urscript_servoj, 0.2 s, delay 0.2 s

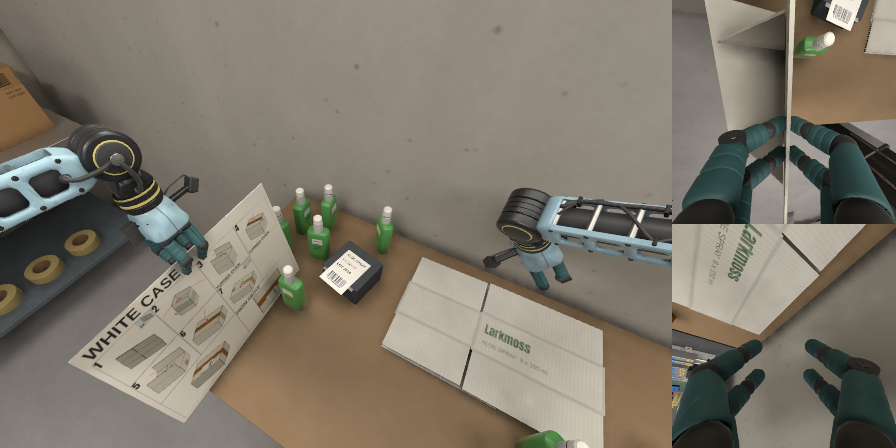R joints 95 58 -123 99 59 -83 42, 480 -428 204, 8 -57 -82, 99 14 0, 43, tips 19 -30 131, 19 30 131, -19 30 131, -19 -30 132. L joints 81 65 -84 105 -83 86 -81, 444 264 285, -10 -18 -98, -48 -86 21, 0, tips 19 10 129, 19 -3 129, -19 -3 129, -19 10 130. Torso joints 903. Base. Head 0 49. Camera 133 0 740, 66 0 -75, 0 -100 0
servoj([1.6602, 1.0063, -2.1409, 1.7229, 1.0303, -1.4499, 0.7284]) # right
rq_move(156) # right
set_thumb([0.019, -0.030, 0.131]) # right
set_index([0.019, 0.030, 0.131]) # right
set_middle([-0.019, 0.030, 0.131]) # right
set_ring([-0.019, -0.030, 0.132]) # right
servoj([1.4132, 1.1418, -1.4706, 1.8248, -1.4415, 1.5077, -1.4064]) # left
rq_move(255) # left
set_thumb([0.019, 0.010, 0.129]) # left
set_index([0.019, -0.003, 0.129]) # left
set_middle([-0.019, -0.003, 0.129]) # left
set_ring([-0.019, 0.010, 0.130]) # left
set_torso([0.903])
set_base([0.000, 0.000, 0.0000])
set_head([0.0005, 0.8505])

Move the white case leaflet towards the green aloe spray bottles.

set_thumb([0.019, -0.030, 0.130]) # right
set_index([0.019, 0.029, 0.131]) # right
set_middle([-0.019, 0.029, 0.131]) # right
set_ring([-0.019, -0.029, 0.131]) # right
servoj([1.3921, 1.1435, -1.4699, 1.6881, -1.4462, 1.5075, -1.5473]) # left
set_thumb([0.019, -0.008, 0.120]) # left
set_index([0.019, 0.023, 0.111]) # left
set_middle([-0.019, 0.022, 0.111]) # left
set_ring([-0.019, -0.018, 0.112]) # left
set_head([-0.0011, 0.8502])
